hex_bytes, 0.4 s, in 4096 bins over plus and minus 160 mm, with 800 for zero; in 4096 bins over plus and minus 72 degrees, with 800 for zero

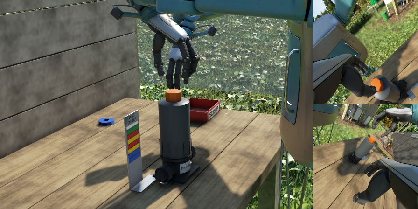R 57 334 1281, 0 100 0, -42 0 -91, 69, tips 15 5 125, 21 88 126, 4 89 125. L 28 236 1024, 0 100 -1, -84 0 54, 52, tips 15 -13 124, 21 -81 125, 4 -80 126. Base. Camera 509, -1 30 96, 100 5 0

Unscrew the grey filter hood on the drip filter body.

80080080080080080046B8008008008008008008008008007D482280B80080184474D800800800800800800800800800800800800
